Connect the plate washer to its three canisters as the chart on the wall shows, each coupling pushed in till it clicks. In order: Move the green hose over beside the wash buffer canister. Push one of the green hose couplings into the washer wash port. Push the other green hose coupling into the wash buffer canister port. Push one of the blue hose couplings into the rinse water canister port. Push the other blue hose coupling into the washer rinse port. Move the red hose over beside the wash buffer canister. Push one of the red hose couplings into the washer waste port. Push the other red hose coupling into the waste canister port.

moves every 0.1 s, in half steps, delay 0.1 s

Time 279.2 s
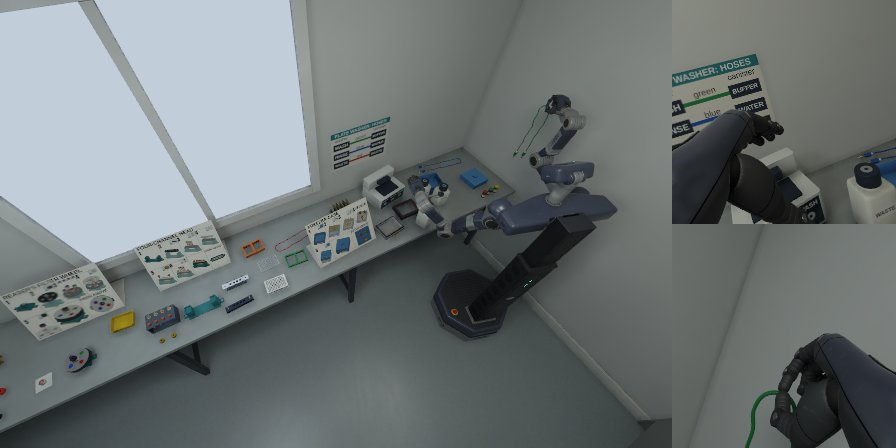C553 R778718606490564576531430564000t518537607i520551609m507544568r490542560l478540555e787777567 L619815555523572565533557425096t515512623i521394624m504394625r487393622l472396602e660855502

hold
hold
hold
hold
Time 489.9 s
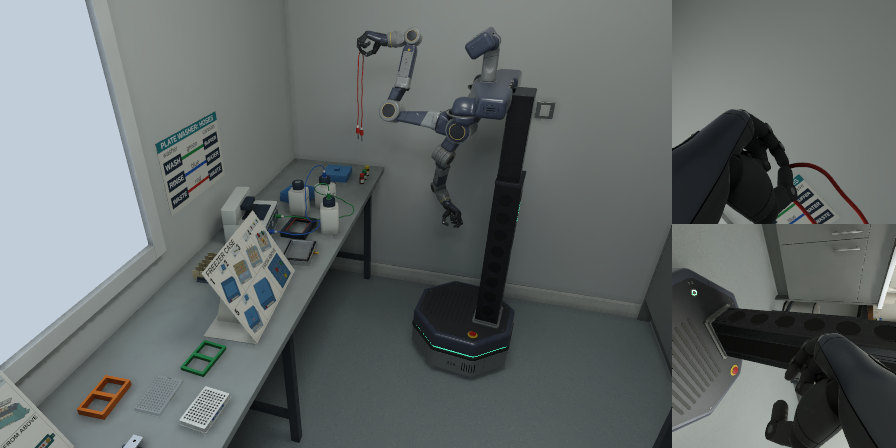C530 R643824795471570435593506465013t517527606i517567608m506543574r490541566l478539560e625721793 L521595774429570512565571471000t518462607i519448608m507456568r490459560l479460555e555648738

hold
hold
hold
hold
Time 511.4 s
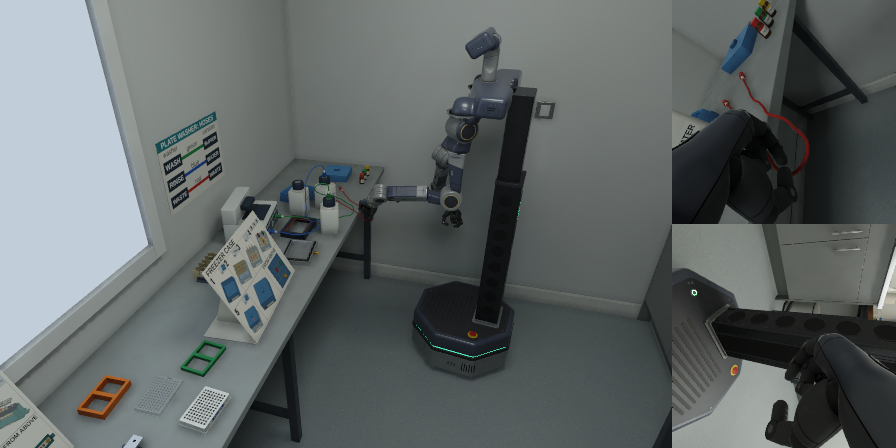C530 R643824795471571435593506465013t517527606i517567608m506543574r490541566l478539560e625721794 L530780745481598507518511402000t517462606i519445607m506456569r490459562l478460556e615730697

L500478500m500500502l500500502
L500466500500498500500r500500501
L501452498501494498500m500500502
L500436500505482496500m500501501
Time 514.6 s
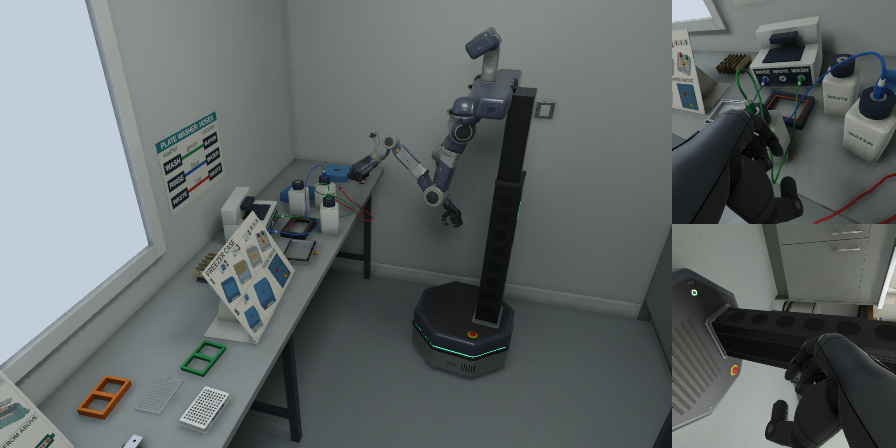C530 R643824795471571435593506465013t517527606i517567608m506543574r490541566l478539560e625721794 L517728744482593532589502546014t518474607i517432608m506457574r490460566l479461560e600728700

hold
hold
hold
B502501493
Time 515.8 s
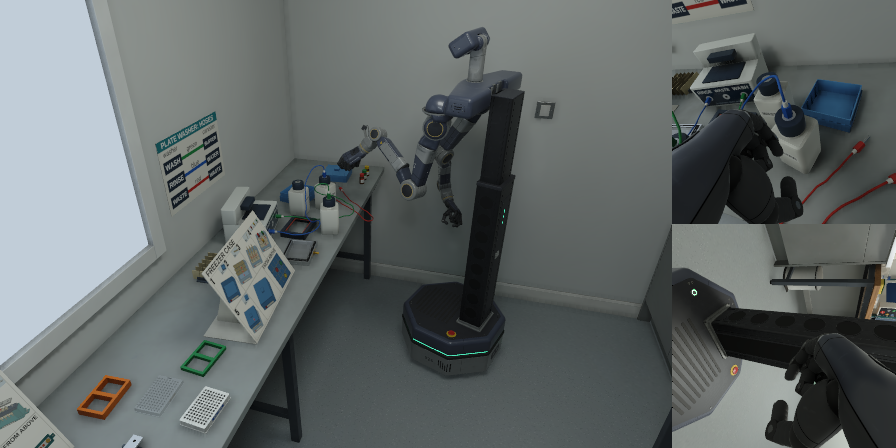C530 R641823798457571444583506444013t517527606i517567608m506543574r490541566l478539560e624721801 L508729777489593536596500529014t518474607i517432608m506457574r490460566l479461560e577728716

B529513425
B528513427
B526512432
B524511438
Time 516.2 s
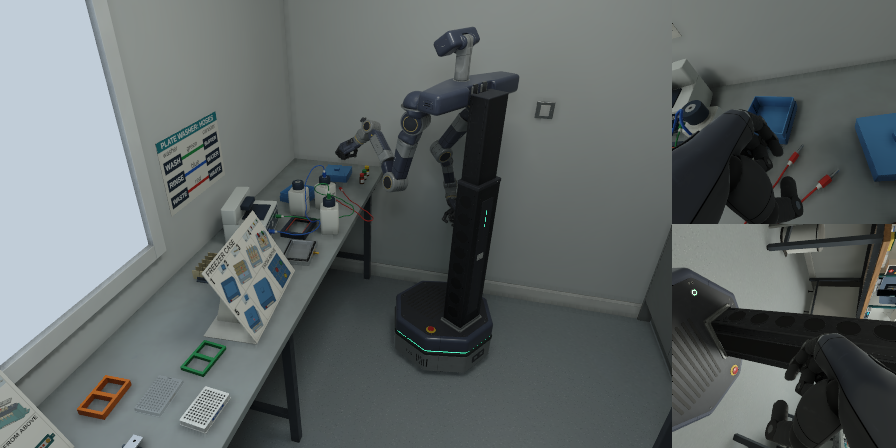C530 R641824801444571457566506425013t517527606i517567608m506543574r490541566l478539560e624721808 L506729815499593538600500504014t518474607i517432608m506457574r490460566l479461560e560728735

B520510446
B516509456
B512506468
L502496497500500500500 B508504480
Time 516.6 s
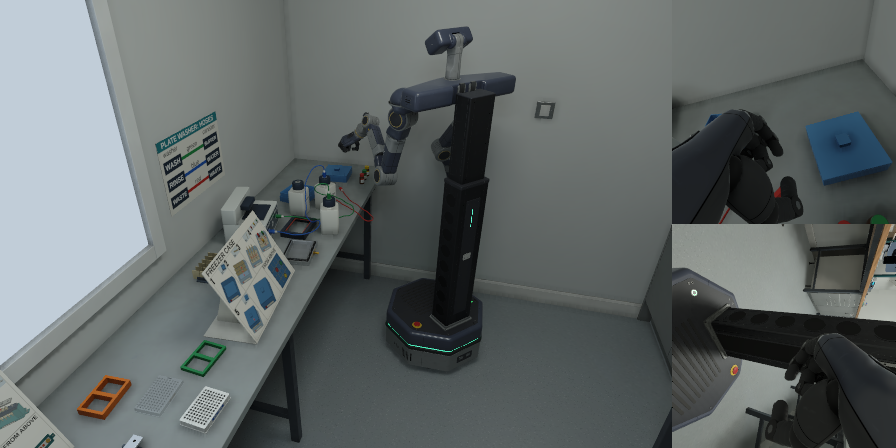C530 R641824803438571466553506416013t517527606i517567608m506543574r490541566l478539560e626721812 L510729838505593537599500488014t518474607i517432608m506457574r490460566l479461560e550728752

B503502492
L504498498
hold
hold
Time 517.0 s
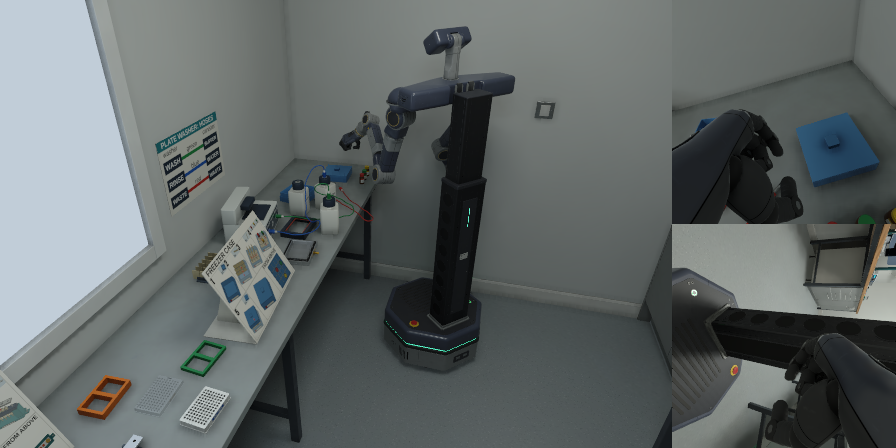C530 R641824804437571467551506414013t517527606i517567608m506543574r490541566l478539560e626721813 L511729841505593537599500486014t518474607i517432608m506457574r490460566l479461560e548728756

hold
hold
L491508492500492500500
L480516483500484500500
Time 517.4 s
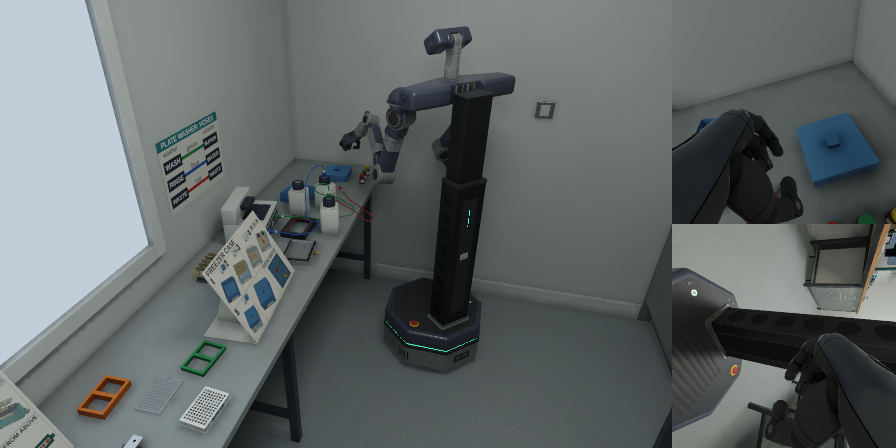C530 R641824803437571467551506414013t517527606i517567608m506543574r490541566l478539560e626721813 L511729841505593537599500486014t518474607i517432608m506457574r490460566l479461560e548728756

L462532470497474501500
L448548458497466501500
L442558450500464500500
L439564446500464500500
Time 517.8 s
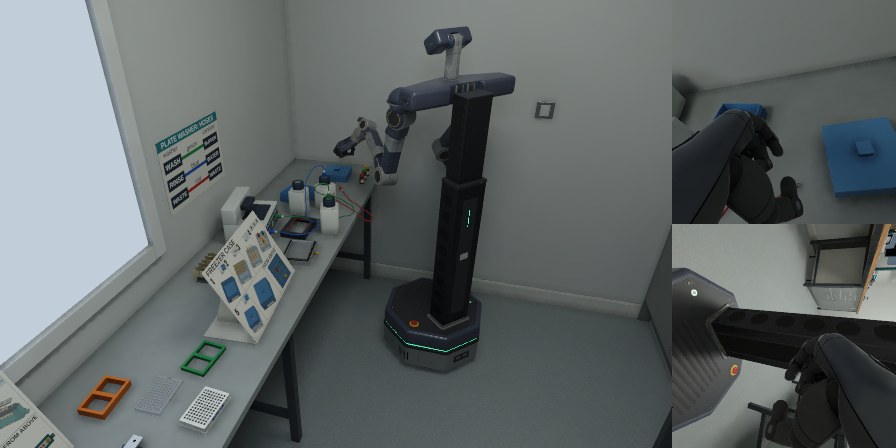C530 R641824803437570467551506414013t517527606i517567608m506543574r490541566l478539560e626721813 L501737834497593536600500508014t518474607i517432608m506457574r490460566l479461560e551729753

L440568444499462502500
L443570444499462502500
L449574445502464501500
L454576448502464501500
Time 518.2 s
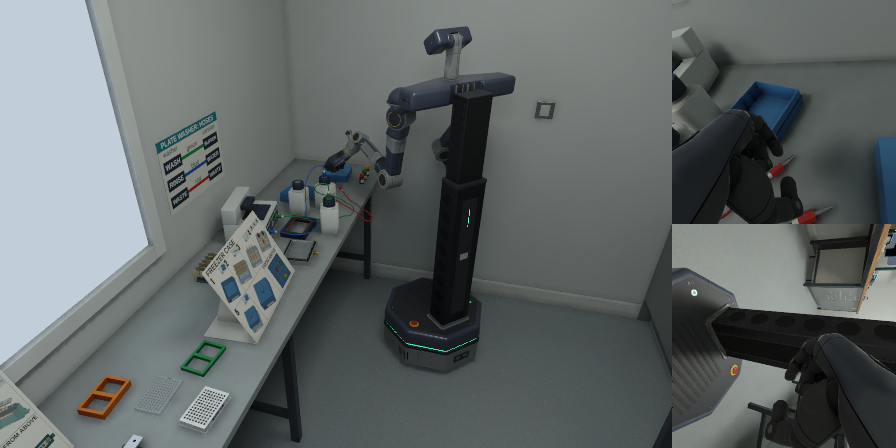C530 R641824803437571467551506414013t517527606i517567608m506543574r490541566l478539560e626721813 L488753822487593534594500535014t518474607i517432608m506457574r490460566l479461560e556730749

L466576456502464501500
L477574465502468501500
L490560478500480500500
L497540489500490500500
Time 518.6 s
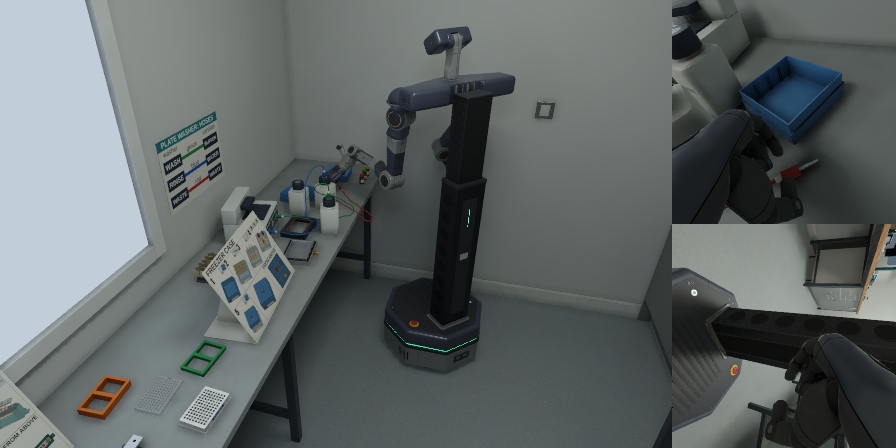C530 R641824803437571467551506414013t517527606i517567608m506543574r490541566l478539560e626721813 L480770813479593531582500557014t518474607i517432608m506457574r490460566l479461560e557730747

L500518496
L501504498
hold
hold
L497512493499498502500
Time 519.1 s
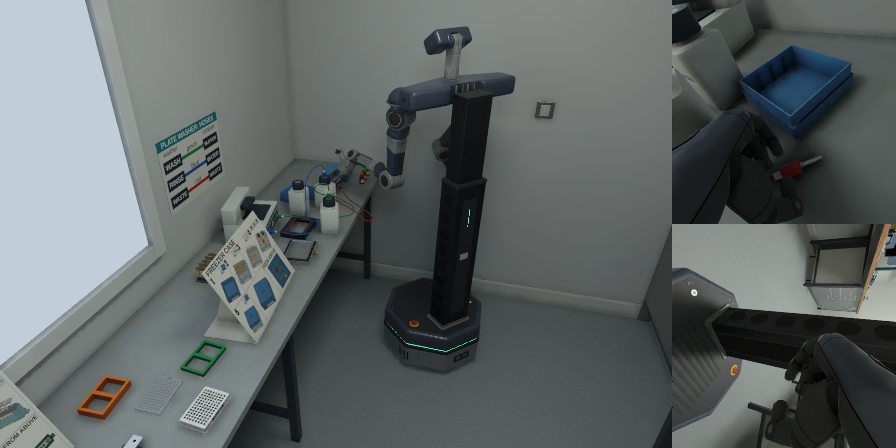C530 R641824803437571467551506414013t517527606i517567608m506543574r490541566l478539560e626721813 L480774812478593530581500559014t518474607i517432608m506457574r490460566l479461560e557730747

L493524489499496502500
L495528492
L499526497
L501522498
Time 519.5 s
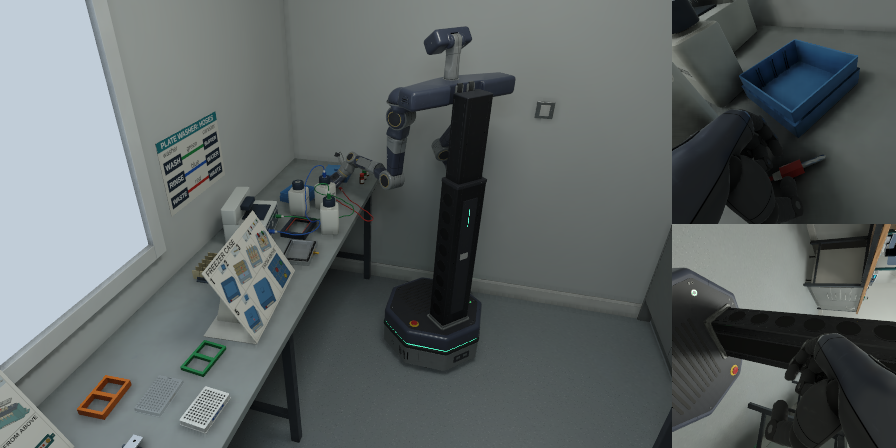C530 R641824803437571467551506414013t517527606i517567608m506543574r490541566l478539560e626721813 L479777811477593529580501561014t518474607i517432608m506457574r490460566l479461560e557730747

L501516498
L501508498
hold
hold
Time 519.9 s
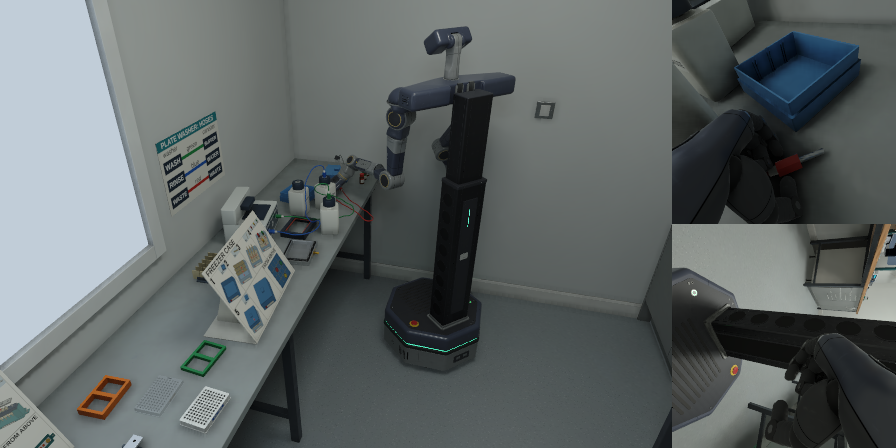C530 R641823803437570467551506414013t517527606i517567608m506543574r490541566l478539560e626721813 L479782811477593530580501561014t517473606i517432608m506457574r490460566l479461560e557730747

Lt500495500i501505500
L501502498
Li501505500
Li500505500
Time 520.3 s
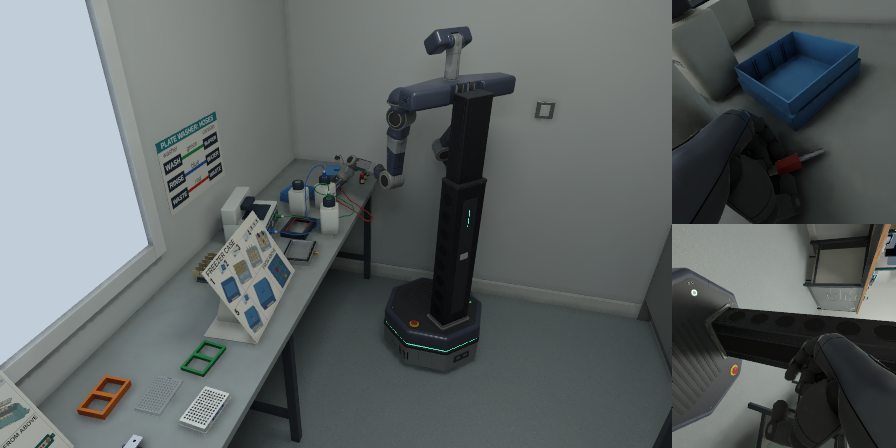C530 R641824803437570467551506414013t517527606i517567608m506543574r490541566l478539560e626721813 L479782811477593530580500561008t518470606i518437608m506457574r490460566l479461560e557730747

Li500505500
Lt499501500i500503500
Lt500496498i501505497m500500499r500500499l500500499
Lt501488494i502511493m500500497r500500497l501500497
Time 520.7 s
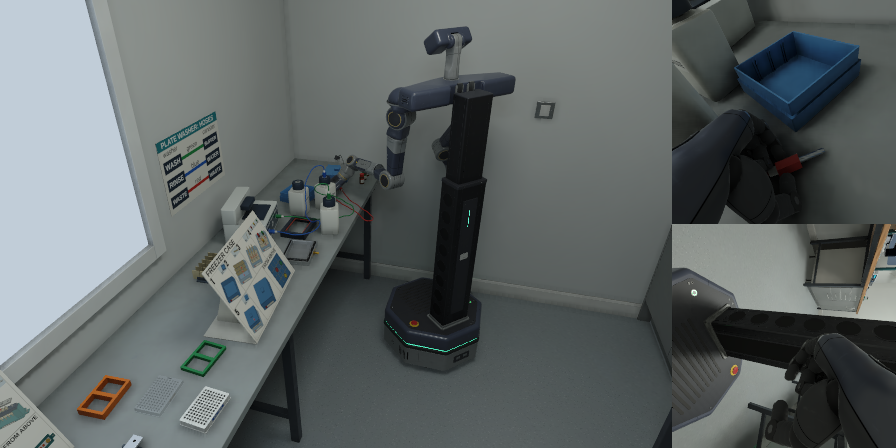C530 R641824803437570467551506414013t517527606i517567608m506543574r490541566l478539560e626721813 L479782811477593530580501561007t518470606i518440608m506457574r490460566l479461560e557730748

Lt501483491i503515490m500500497
Lt501484492i503514492m500500497r500500497l501499497
L501486498t501487495i502511496m500500497r500500497l501499497
L501464498t501491496i501509497m500500497r500500497
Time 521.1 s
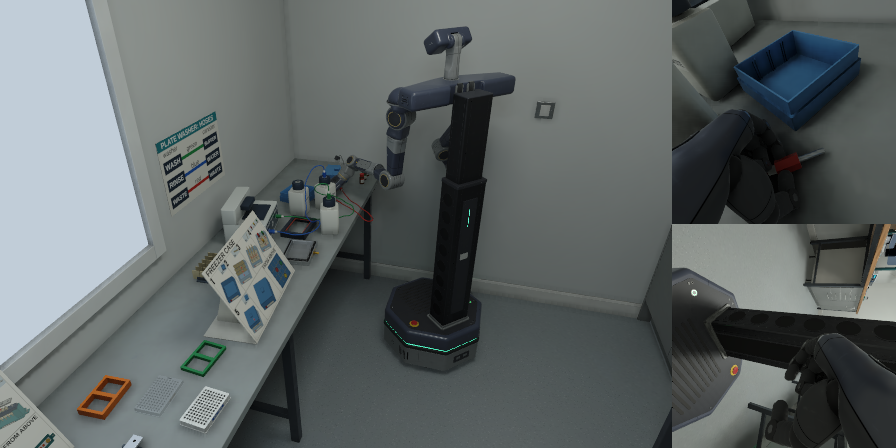C530 R641824803437570467551506414013t517527606i517567608m506543574r490541566l478539560e626721813 L479782811477593529580500561003t518467605i519442606m506457570r490460563l479461556e557730748

L506436499t501493497i501506498m500500497r500500497l500500498
L513412498501500503500m500500497r500499497l500500498
L522400499501500506500t501492495i500508497m500500497l500500498
L528398501501500506500t502490494i501510496m500500497r500499497l500499498
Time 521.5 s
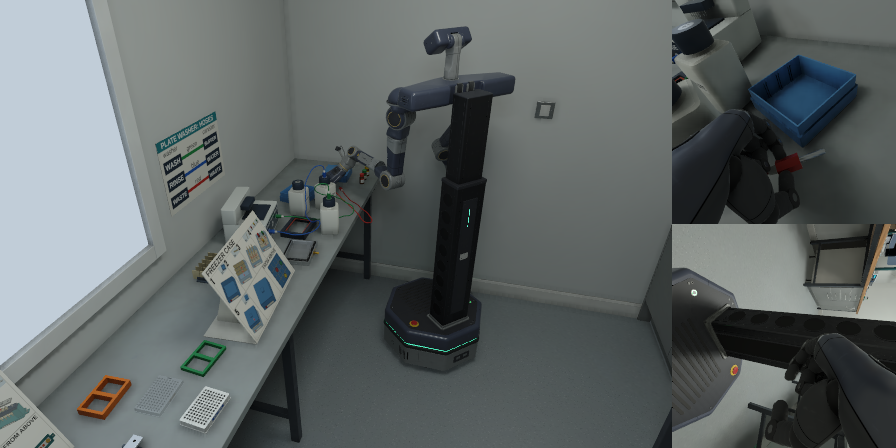C530 R641823803437571467551506414013t517527606i517567608m506543574r490541566l478539560e626721813 L481766811476592530579501561003t518467607i519441607m506457566r490459559l479460553e558730747

L531400500500498507500t502488493i502511495m500499498
L530400497502498508500t502487492i503513493m500499498r500499498l500499499
L525402490502496508500t502485491i502514492m500499499l500499499
L519402477501496510500t502483490i502515491r499498499
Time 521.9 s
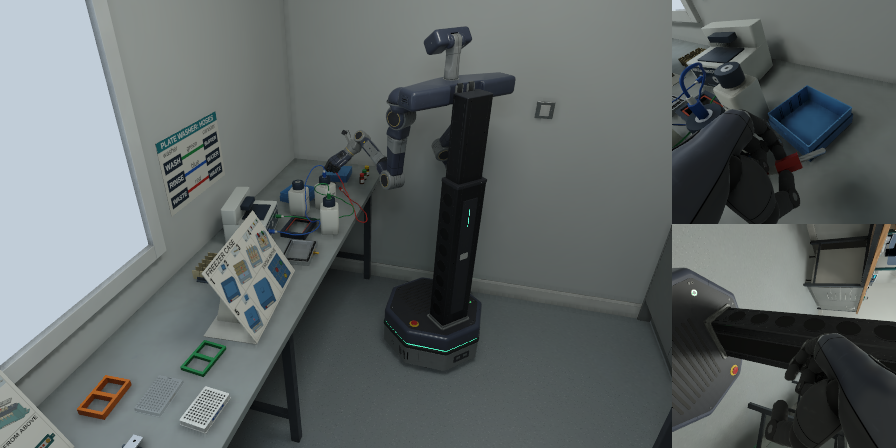C530 R641824803437571467551506414013t517527606i517567608m506543574r490541566l478539560e626721813 L487744811470590531579505562003t518467606i519442607m506456563r490458556l478459551e558730748

L510404464501494510500
L500410451501492510500t503482490i502517491e483498504
L490420440501492510500
L482428430501492510500
